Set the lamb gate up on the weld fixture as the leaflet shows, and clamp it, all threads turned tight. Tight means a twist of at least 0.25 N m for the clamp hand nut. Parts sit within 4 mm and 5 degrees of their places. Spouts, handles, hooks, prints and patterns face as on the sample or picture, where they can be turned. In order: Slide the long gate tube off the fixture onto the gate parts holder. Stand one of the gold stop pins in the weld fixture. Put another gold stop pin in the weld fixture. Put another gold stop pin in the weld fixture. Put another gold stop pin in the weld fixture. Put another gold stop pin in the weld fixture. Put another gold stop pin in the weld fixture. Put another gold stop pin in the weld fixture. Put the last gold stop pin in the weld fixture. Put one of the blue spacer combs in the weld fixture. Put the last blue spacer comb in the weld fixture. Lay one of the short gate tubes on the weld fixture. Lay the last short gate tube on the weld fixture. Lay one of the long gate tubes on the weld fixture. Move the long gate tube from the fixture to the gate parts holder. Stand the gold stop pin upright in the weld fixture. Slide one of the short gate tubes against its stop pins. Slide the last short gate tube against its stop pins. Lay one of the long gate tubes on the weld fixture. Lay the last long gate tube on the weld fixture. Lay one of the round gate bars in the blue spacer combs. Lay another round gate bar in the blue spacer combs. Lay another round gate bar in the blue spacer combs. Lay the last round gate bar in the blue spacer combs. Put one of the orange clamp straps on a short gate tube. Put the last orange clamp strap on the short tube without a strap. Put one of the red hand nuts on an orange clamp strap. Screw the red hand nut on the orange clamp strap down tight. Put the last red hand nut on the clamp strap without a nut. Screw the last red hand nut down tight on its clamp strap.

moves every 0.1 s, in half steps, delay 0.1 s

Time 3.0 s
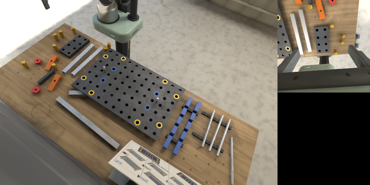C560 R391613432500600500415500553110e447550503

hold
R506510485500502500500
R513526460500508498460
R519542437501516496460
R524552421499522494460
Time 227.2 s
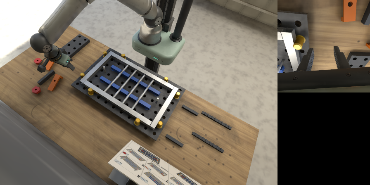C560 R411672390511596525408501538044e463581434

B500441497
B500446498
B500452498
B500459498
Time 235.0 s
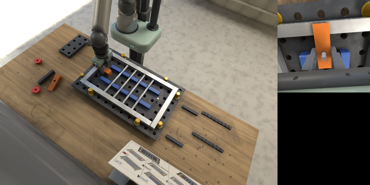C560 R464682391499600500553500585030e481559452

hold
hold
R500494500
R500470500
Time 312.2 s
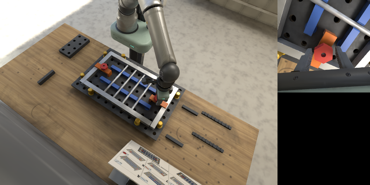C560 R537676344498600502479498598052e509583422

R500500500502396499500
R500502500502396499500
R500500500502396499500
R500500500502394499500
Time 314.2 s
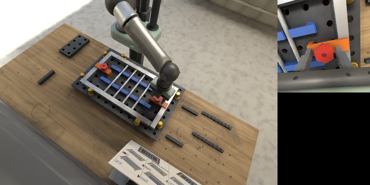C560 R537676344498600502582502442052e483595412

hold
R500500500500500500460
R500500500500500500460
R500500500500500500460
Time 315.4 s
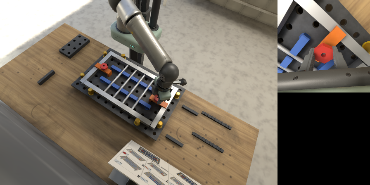C560 R537676344499600502504502400037e490590415

R500500502497606503500
R500500502497606503500
R500500502497606505500
R500500502497606505500
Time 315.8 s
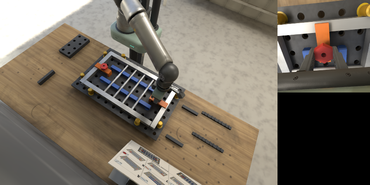C560 R537676344499600502431501428037e495587416

R500500502497608505500
R500500502497608505500
R500500502497606505500
R500500502499606506500
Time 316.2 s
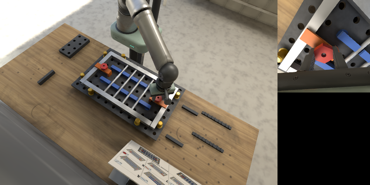C560 R537676344500600502400500501037e500585419

R500500502499606506500
R500500502498606508500
R500500502499606506500
R500500502501604506500e525498506
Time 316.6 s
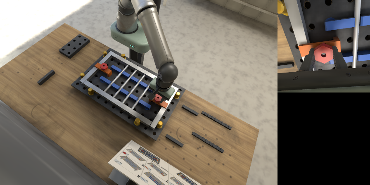C560 R537676344500600501431499573037e506583421

R500500502501606506500
R500500502501606506500
R500500502501604506500
R500500502499604504500
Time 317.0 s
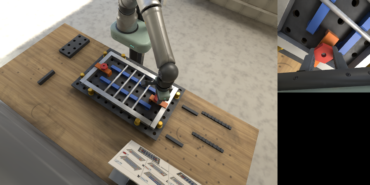C560 R537676344499600501505499600037e512583423

R500500502499604504500
R500500502499604504500
R500500502499606506500
R500500502499582506500
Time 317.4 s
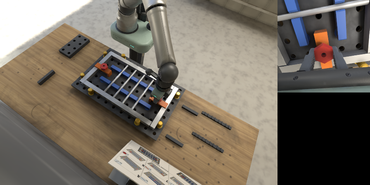C560 R537676344500600502575499566037e518583424

R500500502499538504500
hold
hold
R500500502499500504515
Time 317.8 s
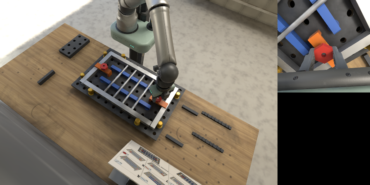C560 R537676344500600502590500543037e519583425

hold
hold
hold
R498500500500492500500
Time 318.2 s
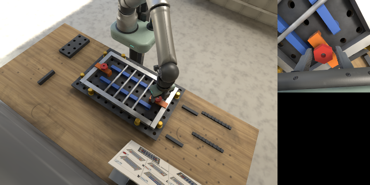C560 R537676344498600501590501543052e520583425

R500500500502454500500
R500500498502414500500
R499500498502398499500
R498500500502396499500
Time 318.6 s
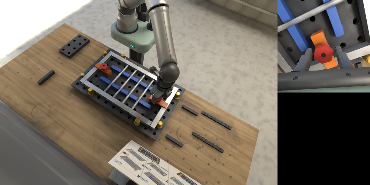C560 R537676344498600502563500577052e516583424

R500500500502396499500
R502500500502394499500
R500500500502396499500e465502490
R500500502503396497500
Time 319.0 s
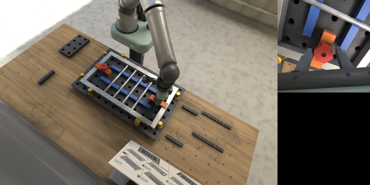C560 R537676344497600502488498599052e510583422

R498500500503396497500
R500500500502396499500
R500500500502396499500
R500500500502394499500
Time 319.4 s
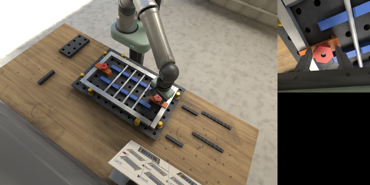C560 R537676344498600502421497561052e504584420

R500500500502394499500
R502500500502396499500
R500500500502396499500
R500500500502396499500
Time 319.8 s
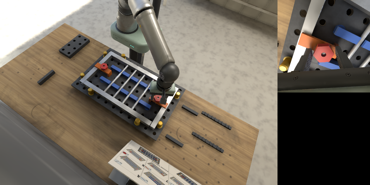C560 R537676344498600502401498485052e498586418

R500500500502396499500
R500502500502394499500
R500502500502394499500e470516489
R500500500502396499500
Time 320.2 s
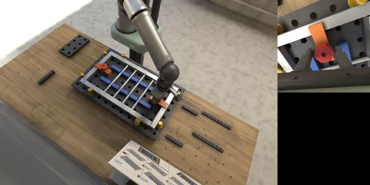C560 R537676344498600502443500418052e493588415

R500500500502396499500
R500500500502396499500
R500500500502396499500
R500500500502394499500
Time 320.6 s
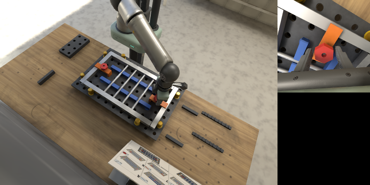C560 R537676344498600502519502402052e488592413

R500500500502394499500
R500502500502402499500
R500500500500440498500e481514494
R500500500500480498500
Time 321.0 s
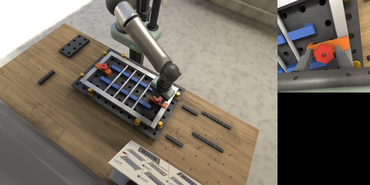C560 R537676344498600502580503441052e484595412

hold
R502500500500500500460
R502500500500500500460
R500500500500502500460
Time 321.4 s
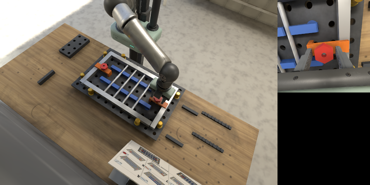C560 R537676344498600502583502444037e483595411

R498500500500502500490
R498500500500508500490
R498500500500544502490
R500500500498584501500
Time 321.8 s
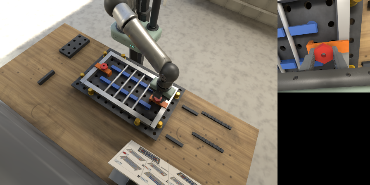C560 R537676344498600502578502438037e484595412

R498500500498602501500
R498500501497604503500
R498500501497604503500
R498500501497606503500
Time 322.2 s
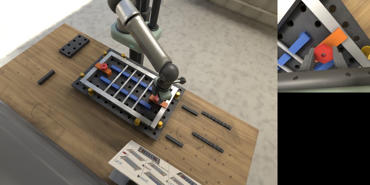C560 R538676344499600502513502401037e489590414

R498500501499606504500
R498500501499606506500e523488507
R498500501499604506500
R498500501497604503500
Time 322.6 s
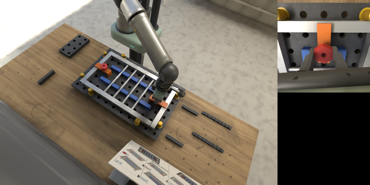C560 R537676344499600502437501422037e494588416

R498500501497604505500
R498500501499606506500
R500500502499606506500
R500500502499604506500
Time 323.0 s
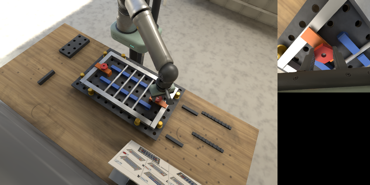C560 R537676344500600502400500492037e499585418

R500500502499604506500
R498500501498604508500
R500500502498606508500
R500500502501606506500
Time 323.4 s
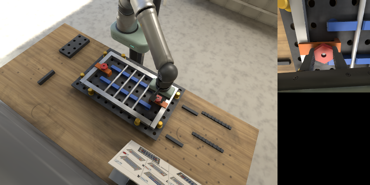C560 R537676344500600501424499566037e505583421

R500500502501604506500
R500500502501604506500
R500500502501606506500e525502506
R500500502499604504500
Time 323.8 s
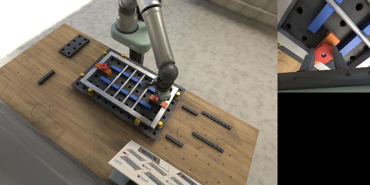C560 R537676344499600501495499600037e511583422

R500500502499604504500
R500500502499606504500
R500500502499606504500
R500500502499598506500
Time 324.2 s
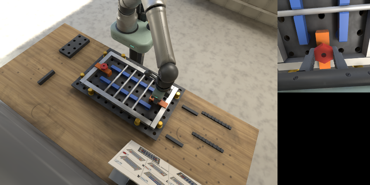C560 R537677344500600502569499572037e517583424

R500500500499560504500
R500500500499520504500
hold
hold
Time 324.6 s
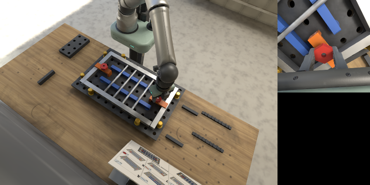C560 R537677344500600502590500543037e519583425

R500500500499500504515
hold
hold
hold
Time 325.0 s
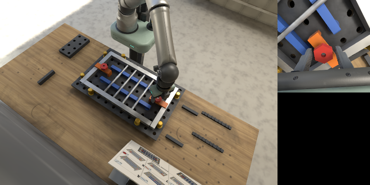C560 R538677344498600501590501543052e519583425

R498500501502478500500
R498500501502442500500
R498500500500418500500
R502500500500410498500
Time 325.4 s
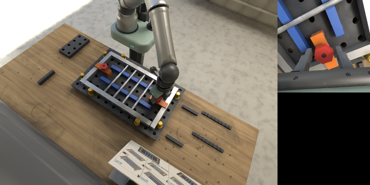C560 R537677344498600501568501573052e517583424

R500500500502410499500
R499500498502410499500
R500500500502430499500
R500500500502466500500
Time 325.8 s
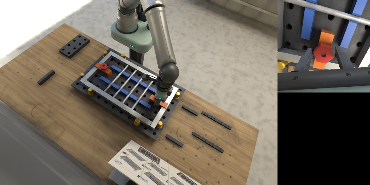C560 R537676344498600502512499599052e512583423

R500500500500492500500
hold
R500500500500502500460
R500500500500500500460
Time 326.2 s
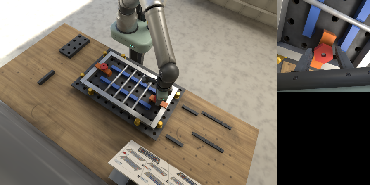C560 R537676344498600502508499600043e512583422

R500500500500500500460
R500500502500500500490
R500500502500512500490
R500500502500534500490
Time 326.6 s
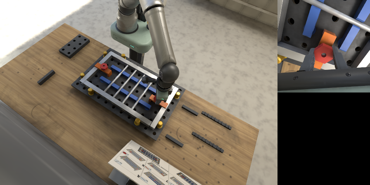C560 R537677344498600502511499599037e512583423

R500500500500548500500
R500500500498554501500
R500500500498554501500
R500500500498556501500
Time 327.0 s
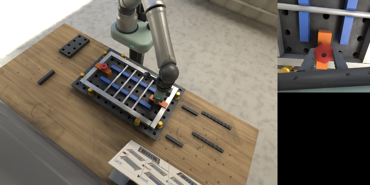C560 R537677344498600502546499589037e515583423

R500500500498546501500
hold
hold
R500500500500508502500
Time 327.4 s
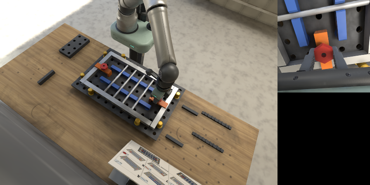C560 R537677344499600502561500579037e516583424

hold
hold
R500500502500508502515
hold
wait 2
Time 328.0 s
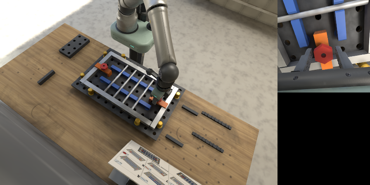C560 R537677344498600502563500578052e517583424

R500486498
R500460498
R500444500
R500442500
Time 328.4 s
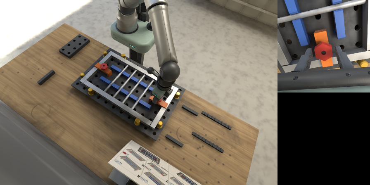C560 R537671344498600501564500577052e516581426

R500456500e488488507
R500480500
hold
hold
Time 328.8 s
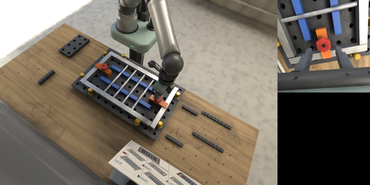C560 R537663344498600501564500577052e515579427

hold
hold
hold
hold
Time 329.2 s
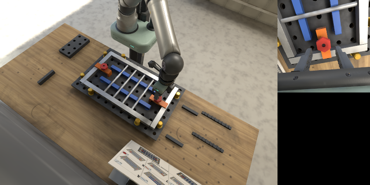C560 R537663344498600501564500577052e515579427

hold
hold
hold
hold
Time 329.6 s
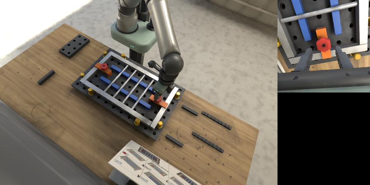C560 R537663344498600501564500577052e515579427

done
